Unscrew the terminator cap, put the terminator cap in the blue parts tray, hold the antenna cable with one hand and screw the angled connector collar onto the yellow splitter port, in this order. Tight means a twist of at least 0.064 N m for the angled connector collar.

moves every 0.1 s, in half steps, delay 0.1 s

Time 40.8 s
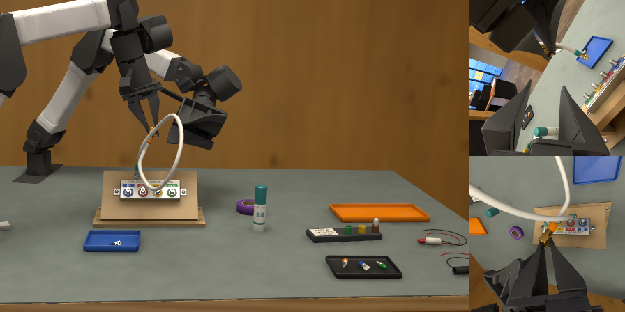C514 R463558537533594508406533492011 L470558546493533406460586533058

R487438495526530478500 L454446506515484566510
R487444499528528477500 L456448506516484564500
R488448501528528477500 L456450506516484564507
R490452500530528477500 L457454508519484565500
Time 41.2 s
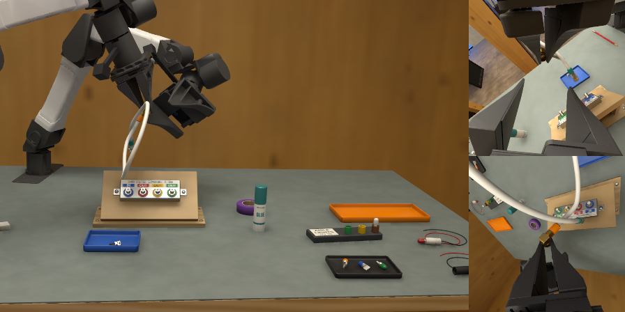C514 R461547536547587517412545516011 L461548547487538408426558534075

R490456500530526479500 L455456510519482565500
R492460502533526480500 L459462509517484558500
R495464503533524480500 L467470509514488546500
R496468501531522481500 L479482507511492530500
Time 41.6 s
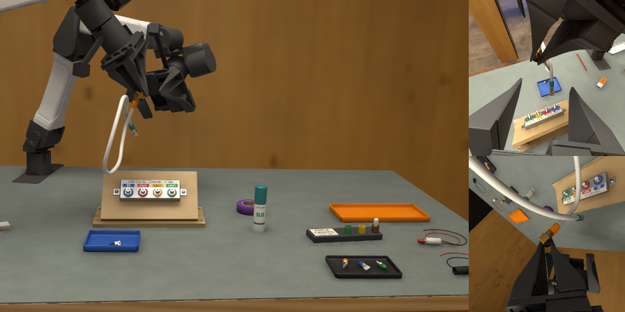C514 R459540537561575525423549540011 L454540549481541411407522530075

R500474500525518484500
R502482500516512490500
hold
hold
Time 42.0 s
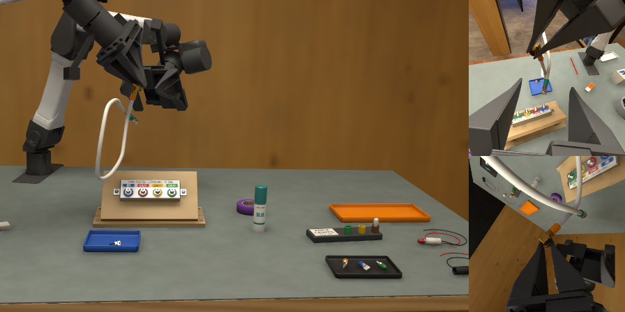C514 R459537537568568528430548552011 L452540549480542412406516529075

hold
hold
hold
hold
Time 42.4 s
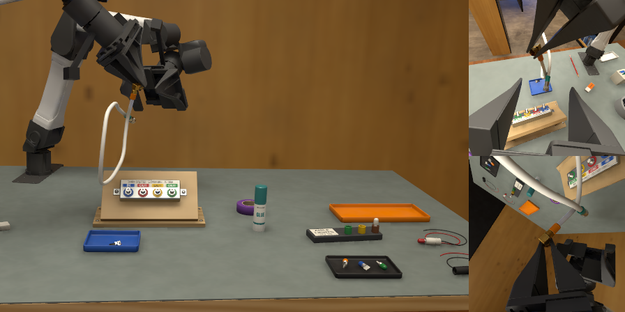C514 R459537537568568528430548552011 L452540549480542412406516529075

hold
L497502478499504506495
L496506454501508514500
L497510441502510516495
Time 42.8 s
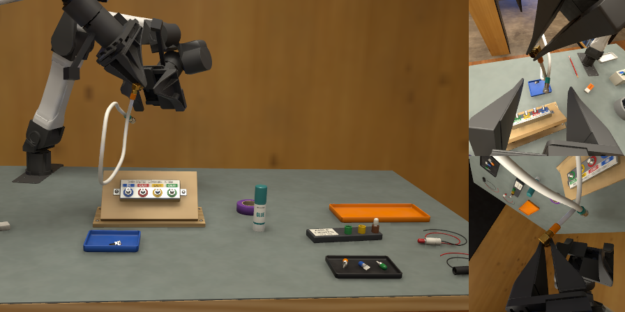C514 R459537537568568528430548552011 L452540546476541412406512531070

L497512441502510516500
L495512442501510514496
L496512446499510513493
L502510452496508509495
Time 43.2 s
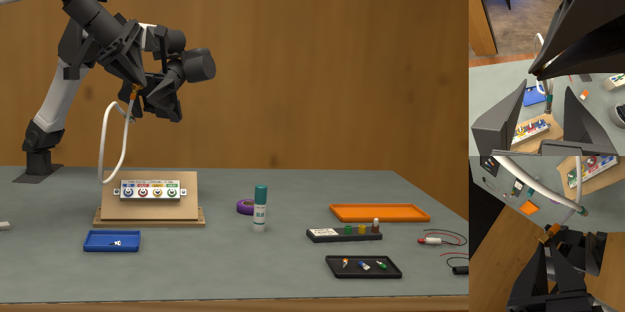C514 R459537537568568528430548552011 L452542535467539414407504537058

L505508460495506505500
L512504471492506500500
L520502479488504494500
L519498483486506491500
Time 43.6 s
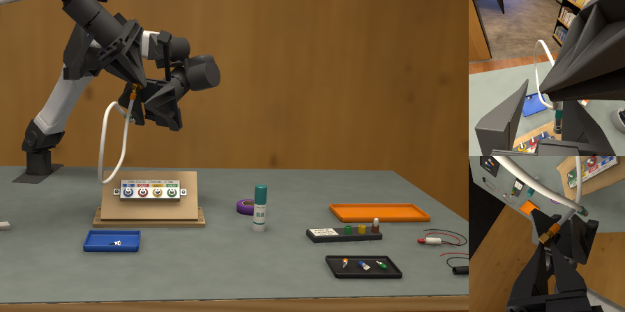C514 R459537537568568528430548552011 L454543529464535413409506540056

L511494487483508489497
R502496500500498500500 L510492490479510486500
R502496500500494500500 L508492492475510481497
R502498502500490500500 L506492492474510477500
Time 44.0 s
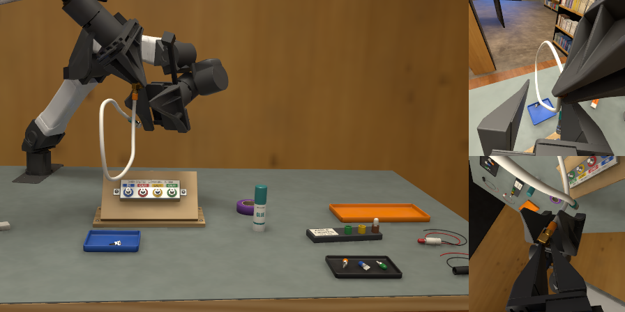C514 R459536537567569529429548551011 L456542527462527412412519544050

R504500501498488500500 L506492492473510471497
R505498503494486501500 L506494492470512468500
R505498503491486504500 L506496490470512466500
R502498502493490504500 L505498493478508476500
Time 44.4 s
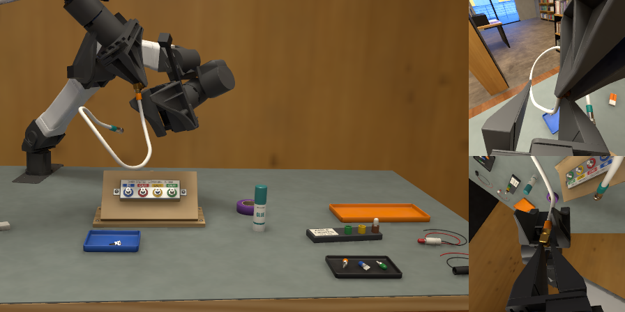C514 R459537537563571531424549544011 L458541525460519410422544544047

hold
hold
hold
hold
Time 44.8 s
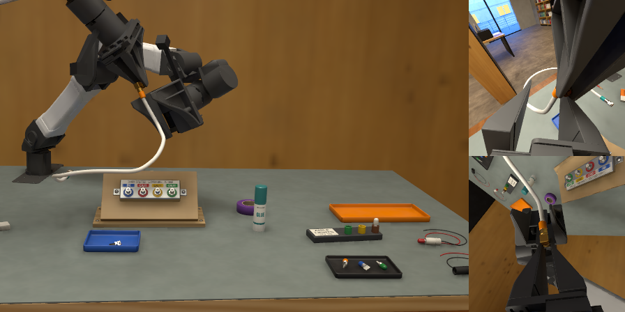C514 R459537537562572532423548542011 L458541525460517410424549543047

hold
hold
hold
hold
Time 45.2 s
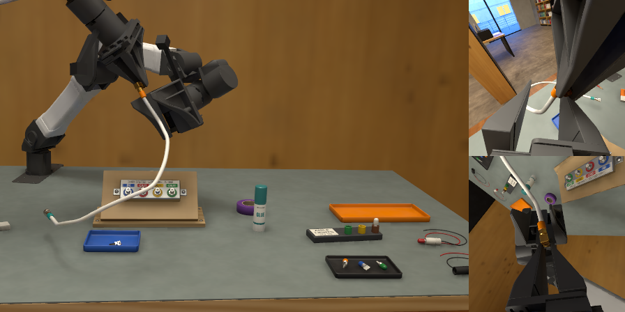C514 R459537537562572532423548542011 L458541525460517410424549543047

hold
hold
hold
hold
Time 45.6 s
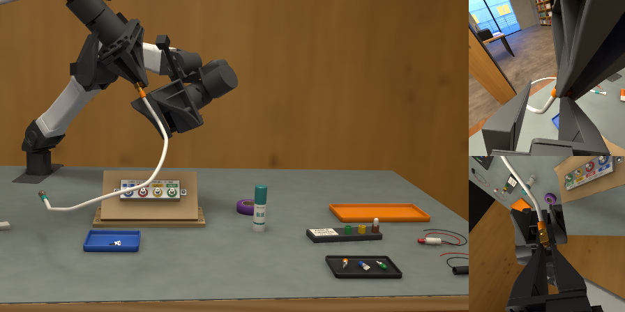C514 R459537537562572532423548542011 L458541525460517410424549543047

hold
hold
hold
hold
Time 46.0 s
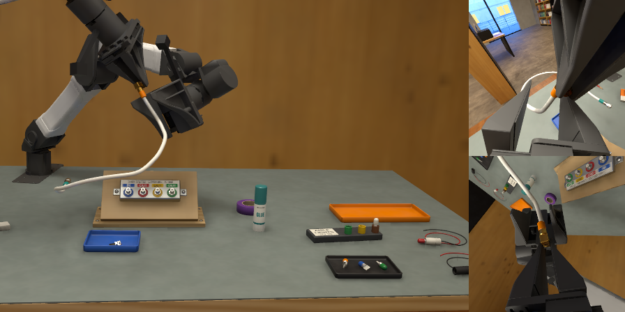C514 R459537537562572532423548542011 L458541525460517410424549543047

hold
hold
hold
hold
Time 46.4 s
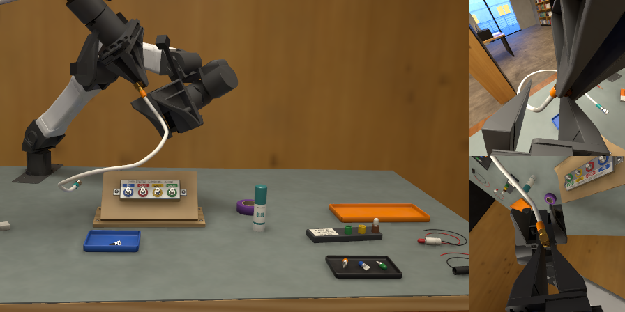C514 R459537537562572532423548542011 L458541525460517410424549543047

hold
hold
hold
hold
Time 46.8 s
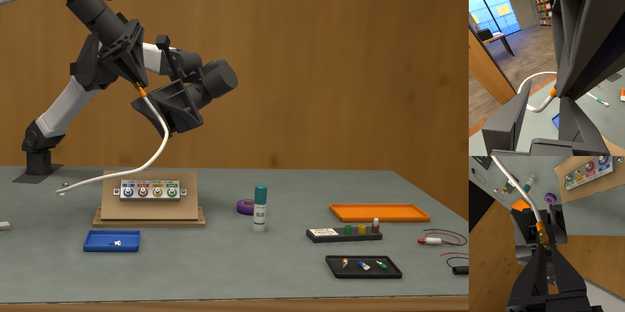C514 R459537537562572532423548542011 L458541525460517410424549543047

hold
hold
hold
hold
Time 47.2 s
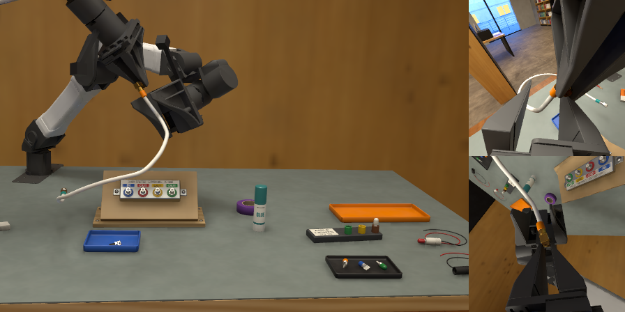C514 R459537537562572532423548542011 L458541525460517410424549543047

hold
hold
hold
hold
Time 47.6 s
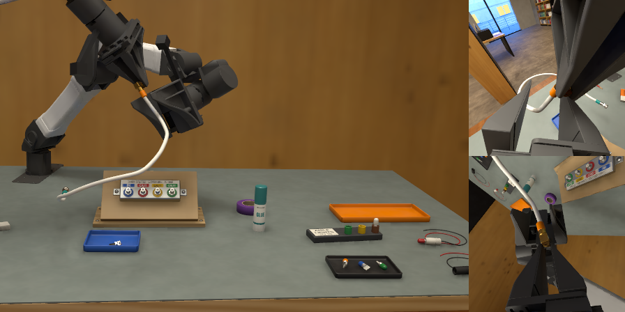C514 R459537537562572532423548542011 L458541525460517410424549543047

R502498502496496501500 L508498498485504479500
R501498504490492502500 L516496497472506457497
R501498504486488503500 L517496492465508444500
R501498504482486504500 L515498493465508442500
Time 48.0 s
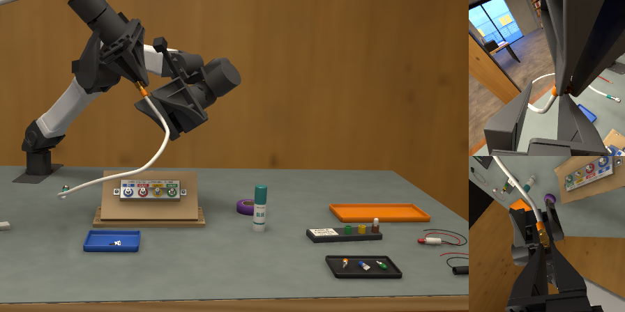C514 R460536538560574531421549536011 L460540524461513409439570537044

R501498504480484504500 L515502495467506444500
R501500506479482505500 L515500495471504443496
R501508506476480503500 L519502494474500440500
R501516506476480503500 L523506495476496440500
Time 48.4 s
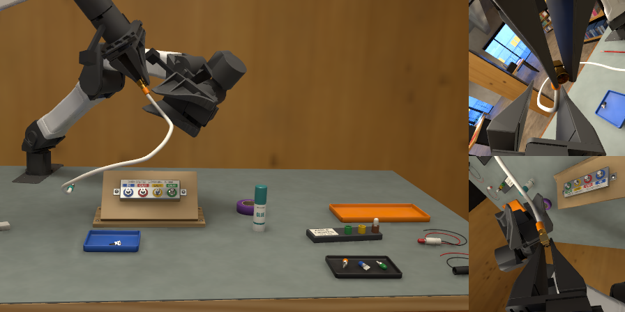C514 R460537539554580527416550520011 L463540523463510408471593522040

R501524506474478502500 L532512495479492441500
R502532508474478502500 L536518498483490442495
R502538508474476502500 L539520501488490445500
R504544507473476500500 L540520505490490445500
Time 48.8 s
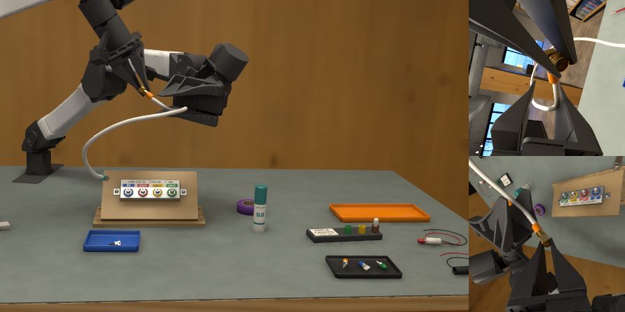C514 R460542540549584521414551500011 L469543523472512405506599511035

R503548505473476500500 L539522512493490448500
R501548506475478497500 L536522516496492454496
R502546508477478497500 L533520521499492457500
R502544508477480497500 L530516526501494459500
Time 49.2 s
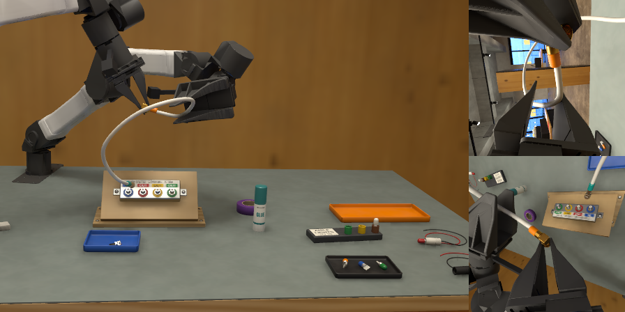C514 R460551542547587514416549479011 L476547526482517403536593509031

R503540505479480497500 L525514529502494463500
R503534505481482496500 L519510531504496464497
R503526505483484498500 L511506532504498464500
R503516503485488497500 L507504529505502468500
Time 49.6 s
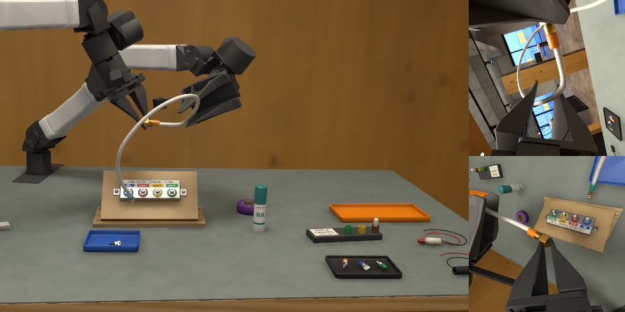C514 R460559543547588509420547463011 L480550531489523403557581512028

R502508502491492498500 L502500518503502479500
R502504500495496497500 L500498508502500489500
hold
R502498500
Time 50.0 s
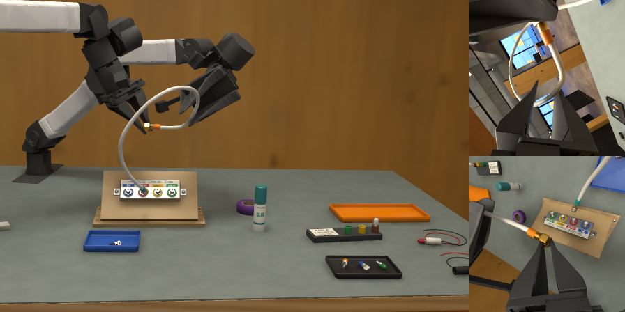C514 R460560543547588507421546459011 L480550534490525404564575513028

hold
hold
hold
hold
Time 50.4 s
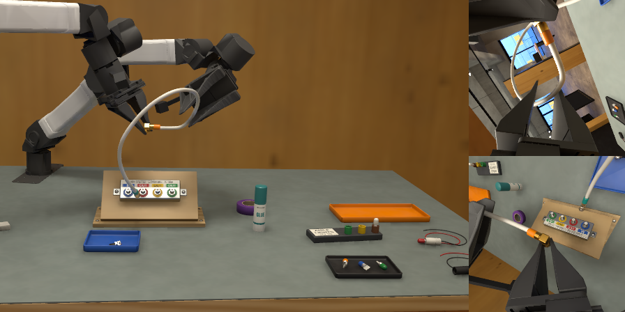C514 R460560543547588507421546459011 L480550534490525404564576513028

hold
hold
L504496501489510480497
L506496501480520464500
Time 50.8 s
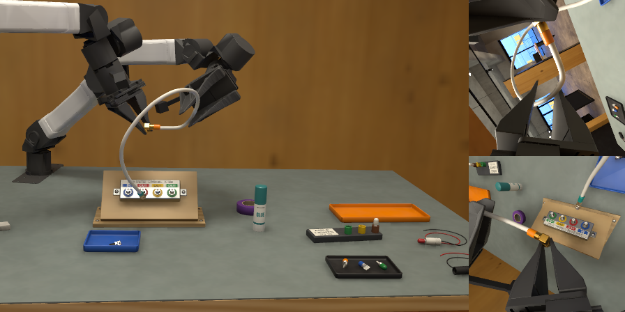C514 R460560543547588507421546459011 L480550534490524403567574511025

L506496501473526453497
L506496501473526453500
L504500501480518467497
hold
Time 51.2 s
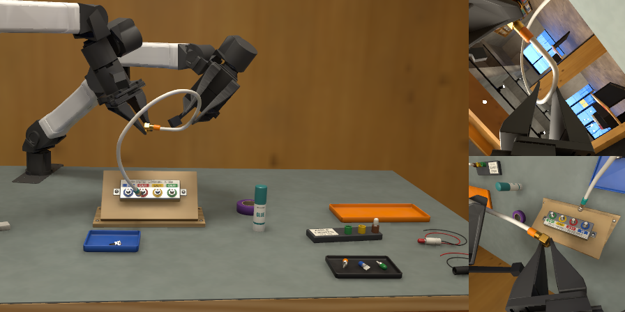C514 R460560543547588507421546459011 L481549534480513403585552490019

L500502500497502497497
L500500500500500500500
L498500500500500500497
hold
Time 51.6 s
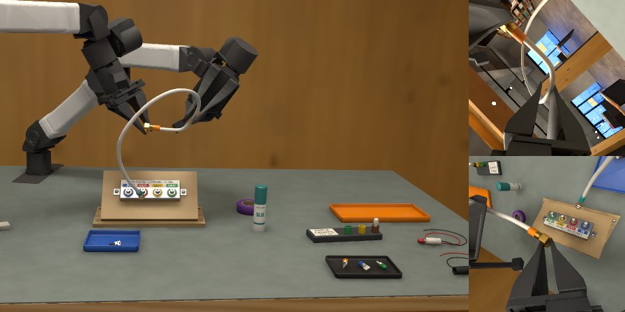C514 R460560543547588507421546459011 L482550533480512403586550489013

L498500502500500502497
hold
L496498501500502502497
hold
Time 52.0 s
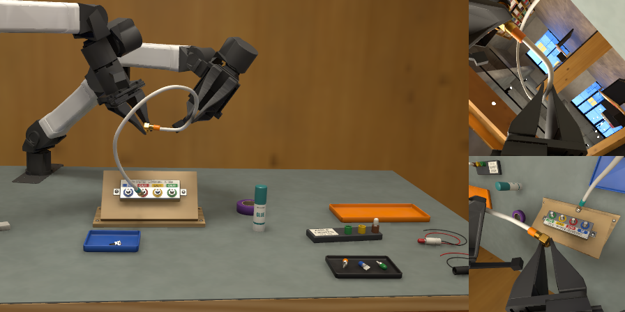C514 R460560543547588507421545459011 L482550534480512403586550489006

hold
hold
hold
hold
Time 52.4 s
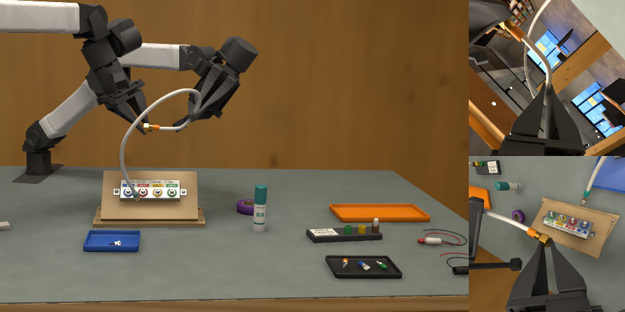C514 R460560543547588507421545459011 L482549534480513403586550489006

hold
R511506493498502502500 L503510495498498498500
R519520485495504507500 L510520492497494495500
R524542478494506510500 L518536488494490493500
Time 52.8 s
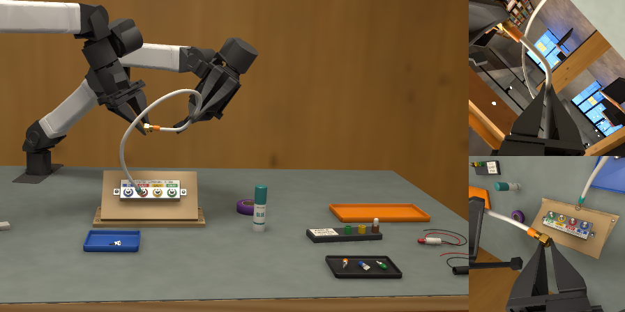C514 R461562542545589506419543459011 L483552533482512402587549490007

R527558475492508512500 L522546487494490491500
R526568478490510512500 L520558489492490492500
R523574485489510513500 L516560497492488492500
R517574492490510512500 L510562506492488492500
